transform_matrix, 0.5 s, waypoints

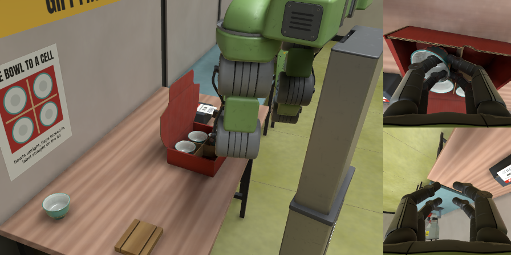R 291 -565 218, 35 -31 -88, 67 74 0, 22, tips 19 -19 146, 18 19 146, -18 19 146, -18 -19 147. L 344 -207 70, 20 4 -98, -27 96 -2, 0, tips 19 5 145, 18 -9 146, -18 -7 146, -18 6 145. Base. Camera -201 848 830, 46 -73 -51, -83 -55 3
right matrix: -0.655 0.669 0.351 0.291 0.592 0.743 -0.311 -0.565 -0.469 0.004 -0.883 0.218; gripper: 0.022; thumb: 0.019 -0.019 0.146; index: 0.018 0.019 0.146; middle: -0.018 0.019 0.146; ring: -0.018 -0.019 0.147
left matrix: -0.942 -0.268 0.204 0.344 -0.266 0.963 0.038 -0.207 -0.206 -0.018 -0.978 0.070; gripper: 0.000; thumb: 0.019 0.005 0.145; index: 0.018 -0.009 0.146; middle: -0.018 -0.007 0.146; ring: -0.018 0.006 0.145
base: 0.000 0.000 0.000

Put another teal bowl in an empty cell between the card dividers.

left matrix: -0.941 -0.267 0.206 0.344 -0.266 0.963 0.029 -0.207 -0.207 -0.027 -0.978 0.054; thumb: 0.018 -0.021 0.128; index: 0.018 0.035 0.111; middle: -0.018 0.034 0.113; ring: -0.018 -0.031 0.118
